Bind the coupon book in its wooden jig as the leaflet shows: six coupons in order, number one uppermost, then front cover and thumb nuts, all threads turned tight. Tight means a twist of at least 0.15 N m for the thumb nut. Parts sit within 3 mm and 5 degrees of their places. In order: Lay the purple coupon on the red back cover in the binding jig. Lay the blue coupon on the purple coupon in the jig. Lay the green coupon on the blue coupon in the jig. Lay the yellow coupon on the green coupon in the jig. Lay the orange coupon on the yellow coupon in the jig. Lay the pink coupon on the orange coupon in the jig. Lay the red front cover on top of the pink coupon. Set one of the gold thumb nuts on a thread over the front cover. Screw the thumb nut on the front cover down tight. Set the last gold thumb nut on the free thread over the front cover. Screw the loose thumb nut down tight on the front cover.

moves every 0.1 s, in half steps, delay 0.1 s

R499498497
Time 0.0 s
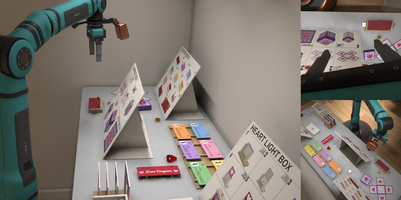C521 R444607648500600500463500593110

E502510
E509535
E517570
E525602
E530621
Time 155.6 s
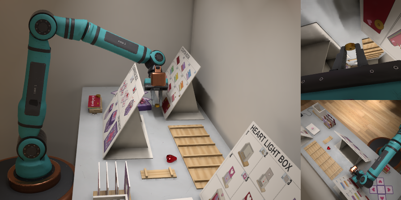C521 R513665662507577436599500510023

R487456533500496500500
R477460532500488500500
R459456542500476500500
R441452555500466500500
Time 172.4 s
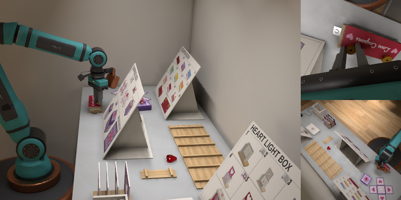C521 R441674681500600500445500584023

R498498499498648499500
R500498500498648500500
R500498500500648500500
R500500498500648500500
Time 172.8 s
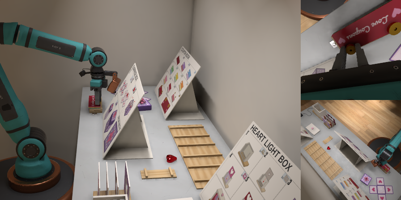C521 R441674681500600500524500597023

R499500498499648498500
R499500498499648498500
R498500499500648500500
R498500499500648500500
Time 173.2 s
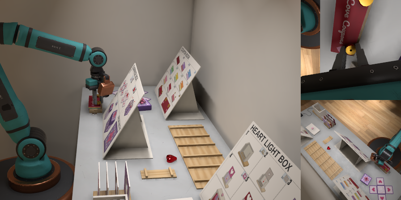C521 R441674681500600500587500549023

R498500499500648500500
R498500498500646500500
R498500498500646500500
R497500499500648500500
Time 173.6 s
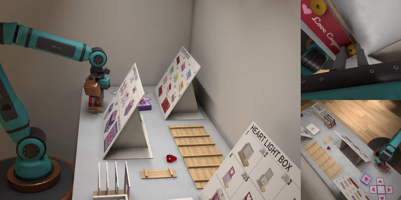C521 R441674681500600500595500469023

R497500499500624500500
R499500498500580500500
hold
hold
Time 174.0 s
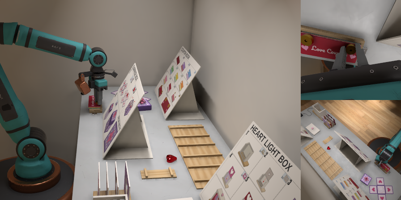C521 R441674681500600500552500415023

hold
hold
R498500499500500500510
hold
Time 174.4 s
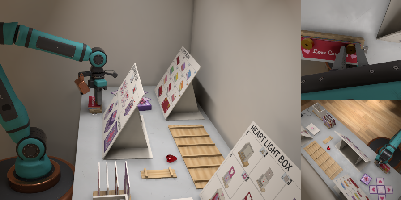C521 R441674681500600500548500412023

hold
hold
R498498499500492500500
R498498499500454500500
R498498499500410500500
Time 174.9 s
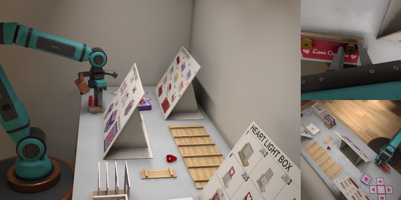C521 R441674681500600500548500412033

R500498500500374500500
R500498500500358500500
R500498500500352500500
R497498499500352500500
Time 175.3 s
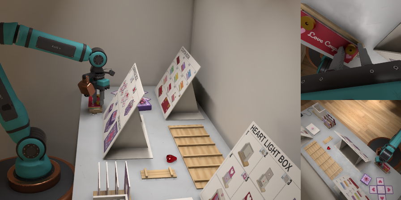C521 R441674681500600500588500452033

R498498501500352500500
R498498500500352500500
R498498500500352500500
R498498499500352500500
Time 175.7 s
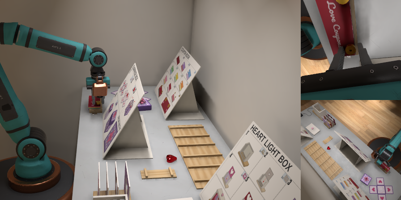C521 R441674681500600500595500532033

R498498499500354500500
R499498499501354499500
R499498498502354499500
R499498498502352499500
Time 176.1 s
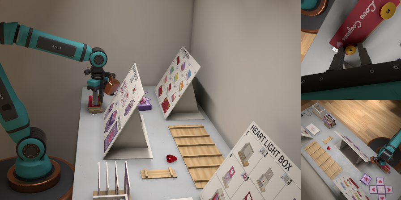C521 R441674681500600500541500591033

R498498500500352500500
R498498500500352500500
R498498500500352500500
R498498499500352500500
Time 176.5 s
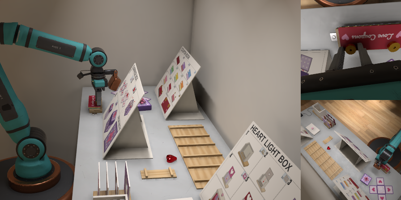C521 R441674681500600500461500592033

R498498499500352500500
R499498499500354500500
R499498498500354500500
R500498500500354500500
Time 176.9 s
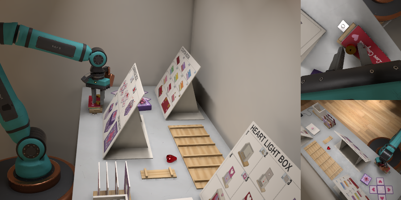C521 R441674681500600500406500534033

R500498500500352500500
R498498500500352502500
R498498499499352502500
R498498499499352502500
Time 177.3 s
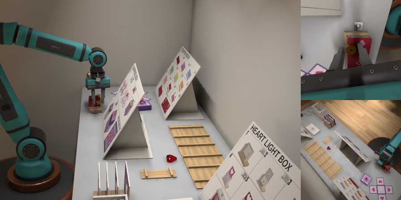C521 R441674681500600500411500454033

R500498500500352500500
R499498498500360500500
R499500498500398500500
hold
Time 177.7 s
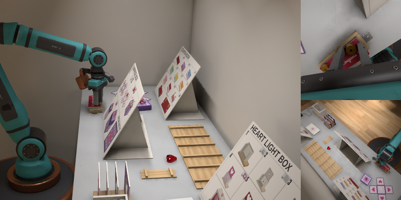C521 R441674681500600500473500404033

R498498500
R498498500500496500478
hold
R498498500500500500500
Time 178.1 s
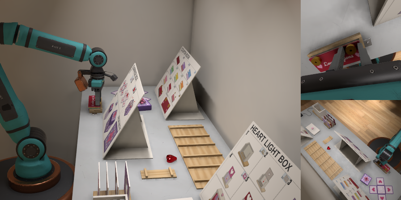C521 R441674681500600500497500400028

hold
R500498500500508500500
R500498500500546500500
R500498500500590500500
R498498500500626500500
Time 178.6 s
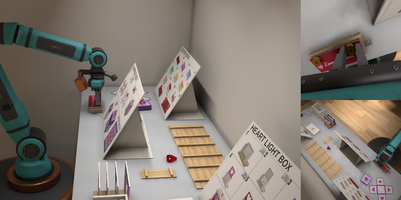C521 R441674681500600500492500400024

R498498498500640500500
R497498499500646500500
R499500498500646500500
R499498499500648500500
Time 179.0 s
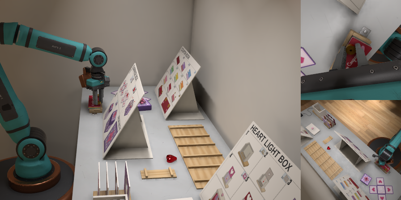C521 R441674681500600500428500431024

R498500499500648500500
R498500499501648498500
R498500500500648498500
R500500500500648498500
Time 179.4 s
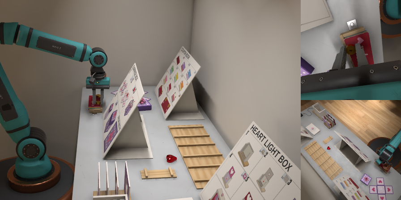C521 R441674681499600500400499506024

R500500500500648500500
R500500500500648500500
R499500498500648500500
R498500499500648500500
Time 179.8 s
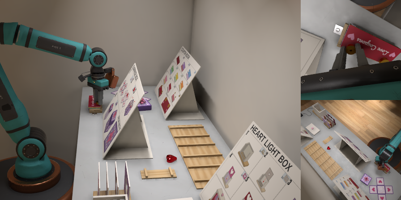C521 R441674681500600500437500577024

R498500499500648500500
R498500499500646500500
R498500500500646500500
R500500500500648500500
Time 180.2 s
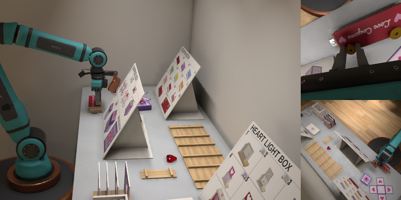C521 R441674681500600500514500599024

R500500500500648500500
R499500498500648500500
R499500499500648500500
R498500499500648500500
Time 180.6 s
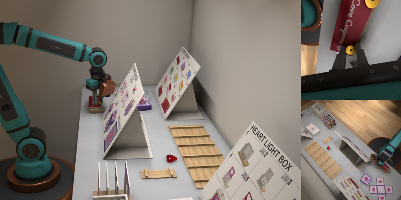C521 R441674681500600500582500557024

R498500499500648500500
R498500500500648500500
R498500500500648500500
R498500500500648500500
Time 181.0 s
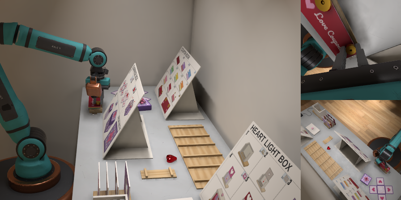C521 R441674681500600500598500479024

R497500499500640500500
R499500498500602500500
hold
hold
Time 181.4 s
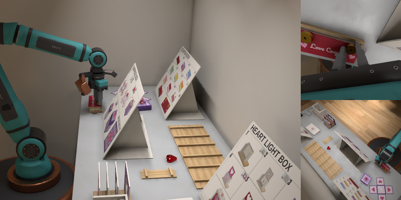C521 R441674681500600500555500417024

hold
hold
hold
R498500499500500500510
R498500499500500500509
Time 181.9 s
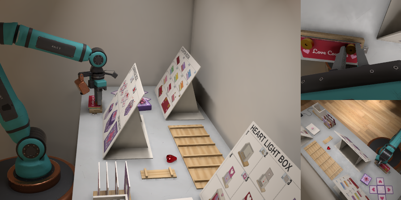C521 R441674681500600500548500412024

hold
hold
R500498500500476500500
R500498500500430500500
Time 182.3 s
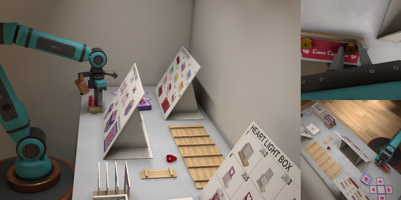C521 R441675681500600500548500412033

R500498500500388500500
R498498499500362500500
R497498500500356500500
R497498499500354500500
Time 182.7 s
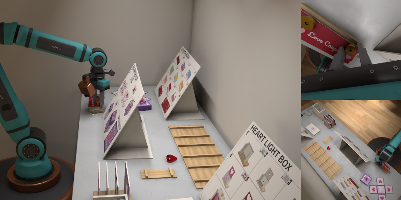C521 R441675681500600500588500453033

R498498501500352500500
R498498500500352500500
R498498500500352500500
R498498500500352500500
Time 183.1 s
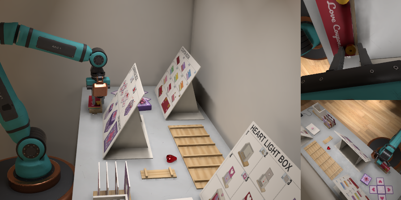C521 R441675681499600500595500533033

R499498497501352498500
R498498499501352498500
R499498498502354499500
R500498500500354500500
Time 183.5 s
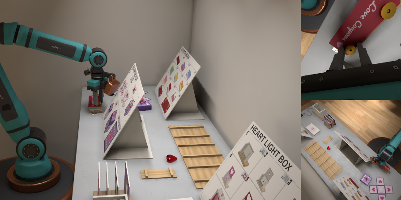C521 R441675681500600500540500592033

R500498500500354500500
R500498500500352500500
R498496500500352500500
R498496499500352500500
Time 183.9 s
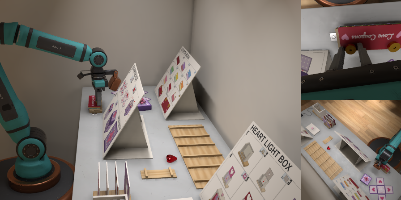C521 R442675681500600500461500592033

R498498499500352500500
R498498499502354501500
R499498498501354502500
R499498498501354502500
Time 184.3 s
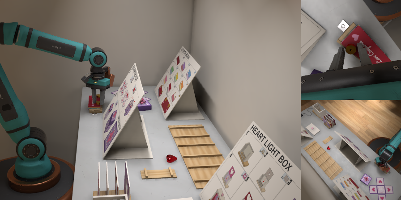C521 R441674681500600500406500534033

R498498499500352500500
R498498500500352500500
R498498500500352500500
R498498499500352500500
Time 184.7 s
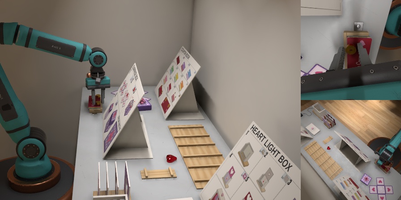C521 R441674681500600500411500454033

R498498499500352500500
R499498499500352500500
R500498500500378500500
R500498500500422500500
